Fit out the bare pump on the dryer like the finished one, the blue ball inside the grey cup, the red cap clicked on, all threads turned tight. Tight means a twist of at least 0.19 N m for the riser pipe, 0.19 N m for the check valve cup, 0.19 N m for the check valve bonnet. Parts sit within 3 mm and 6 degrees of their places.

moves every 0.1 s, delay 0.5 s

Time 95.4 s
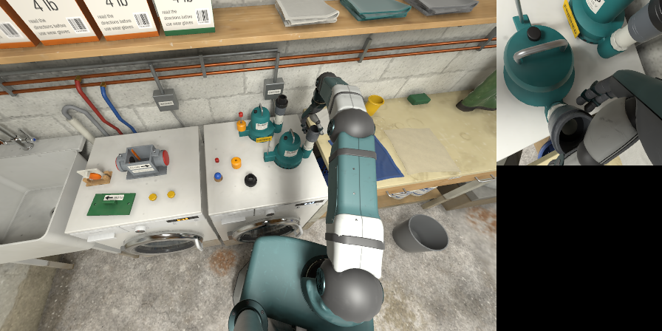C558 R578672409539580455448560561082t515498624i521596626m504595626e564587334 E515558

R505500503500543500500t501506500i499499500m501500499
R507500503500551500500t501507500i499498500
R507500502500555500500t501511500i500494500m500496500
R507500501500556500500t501511500i500492500m500494500
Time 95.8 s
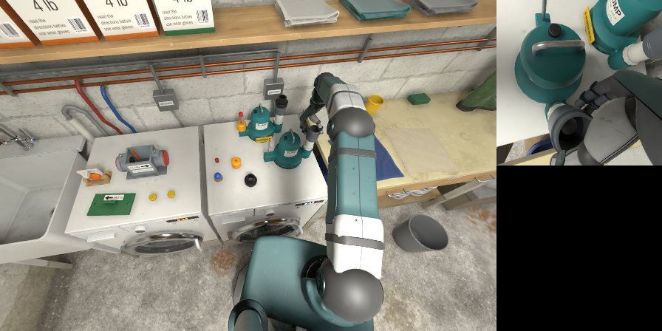C558 R578672409544580458442560555067t515506624i522587626m504587626e563585334 E515558

R508500500500557500500t501512500i499492500
R508501498500557500500t501514500i499491500m500494500
R507500497500556500500t501515499
R506500495500556500500t501517499i499491500
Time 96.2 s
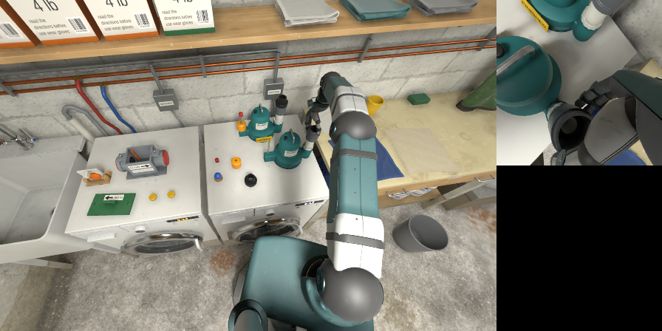C558 R579672410510580441487560579066t515507624i521588626m504588625e566589335 E515558

R505500494499556500500
R504500493499557500500t500519498i499490499m501494499
R503501493499557500500t500520498m501493499
R501500493500557500500t501521498i499489499
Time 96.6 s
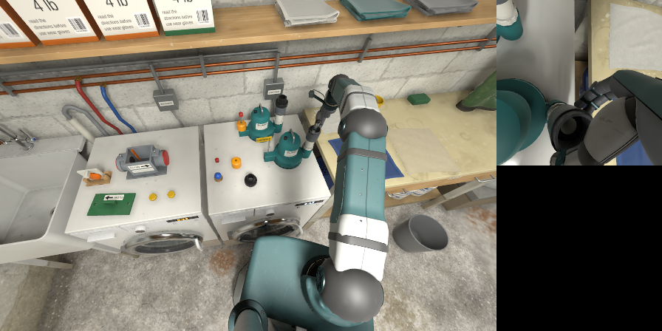C558 R580672410459580457555560558065t516507625i522586626m504586625e570583332 E515558

R500500493499550500500t502523498
R499500494499539500500
R499500495499531500500t507523498i498489500m499492499
R499501496499529500500t510523498
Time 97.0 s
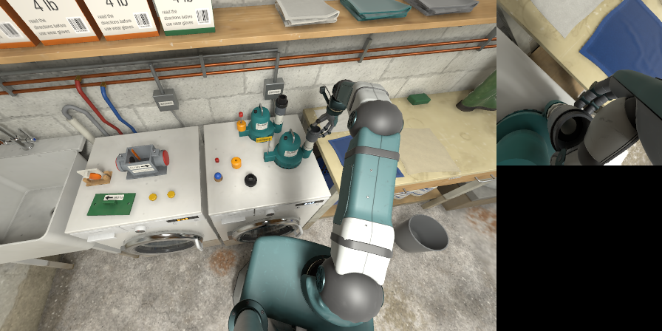C558 R581672409440580495580560507064t515507625i522586626m504586625e570576329 E515558

R499501496499529500500t512523498
R498501496499529500500t516523498i497490499
R498500498499530500500
R500501500499530500500t519523498i497489499
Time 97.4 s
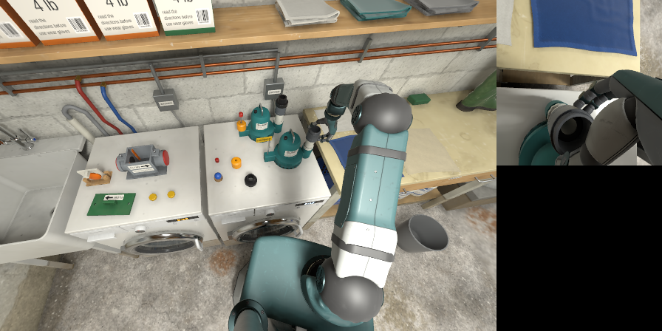C558 R581672408449580533568560458063t509507624i523585625m505586625e569569325 E515558

R501501500499530500500t521522498
R500501500499530500500
R498502500499527500500
R498503500500523500500t514524498i497491500
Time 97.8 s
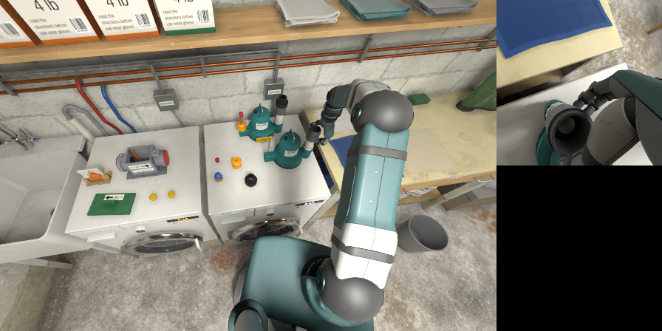C557 R580672407466580550546560435061t506508623i523584626m504583625e567566325 E515558

R499504500500516500500
Rt507522498i498493500m499496500
Rt503520498i499495499
Rt500518499
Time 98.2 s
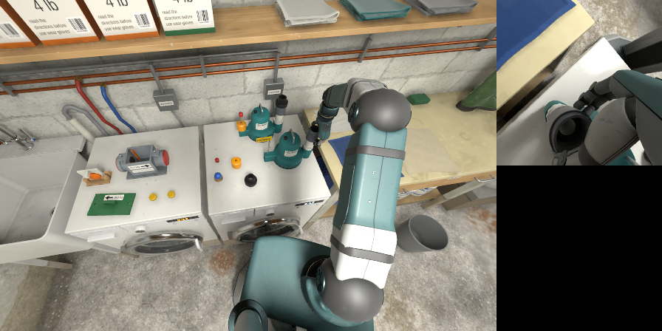C557 R580671407488580559516560422061t514507624i522583625m504583625e565565324 E515558

Rt500517499i499496500
Rt500508500i500498500m500498500
Rt501500500i500500501m501500500
Rt501498500i500502500m500502500
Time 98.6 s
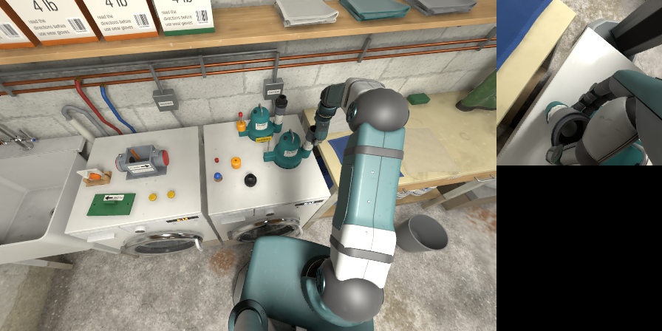C557 R580671407499580560501560420060t521508625i520582626m504584625e564565324 E515558

Rt501497500i500504500m500505500
R499502502500500500500t498492500i500512500m499512501
Rt495491499i500515499
Rt494494499i500509499
Rt495499500m500502500
Ri500499500
hold
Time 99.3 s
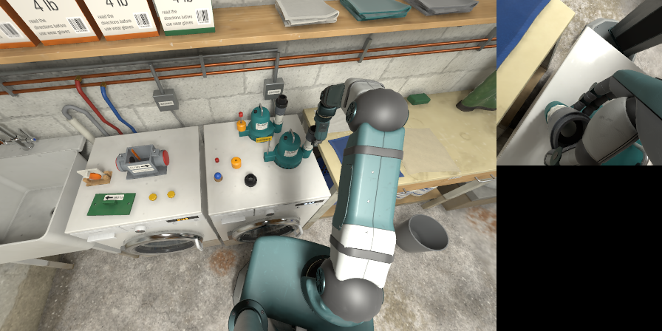C558 R580672407499580560501560420065t522504624i521584626m504586624e564566324 E515558

hold
hold
R500495500
R500488500
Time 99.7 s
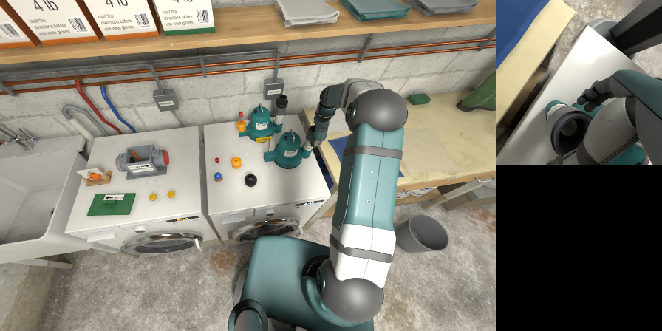C558 R580672407499580560501560420084t516497624i521596625m504596625e564566324 E515558

R500478500
R499469499
R497463498501496500500
R493460497502491500500t500506500i500493500m500494500
R483464493505482499500t500512500i500487500m500488500
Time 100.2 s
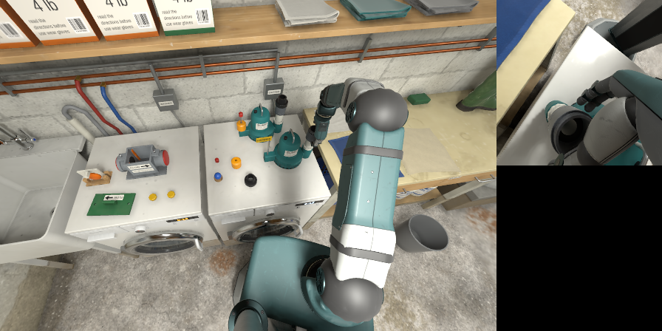C558 R580671407499580560501560420083t516498624i521596625m504596625e564566324 E515558

R472472490507474498500i500488500m500488500
R461484485509467497500t499501500i500499500m500499500
R453496483510463495500t500508500i500495500m500498500
R450505483510461494500t500503500i500497500m500497500
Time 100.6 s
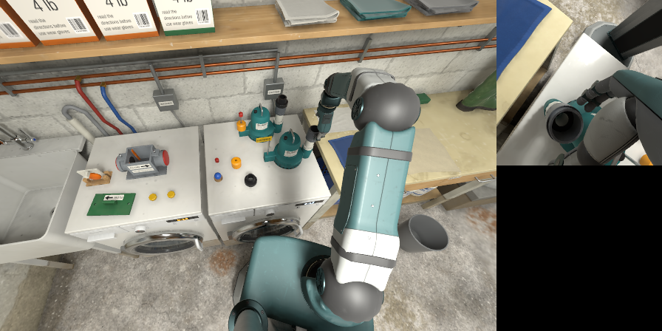C558 R579657407497579561504561421082t516498624i521595625m504596625e563560320 E515558

R449510483510460493500
R448514484510460492500t500503500i500497500m500498500
R448516484510460492500t500511499i500492499m500496499
R448517484511461491500t500503500i500498500m500498500
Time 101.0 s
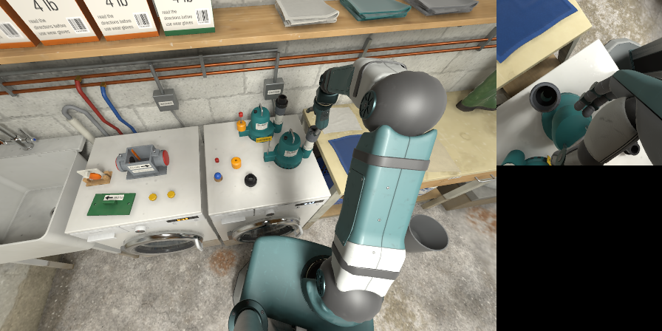C558 R562647401471572563541569441063t515508625i521585625m504586625e556546307 E515558

R447519484511461490500t500498500i501503500m500499500
R447520485512460489500m500501500
R447521485512461489500
R446522485513461488500i500501500
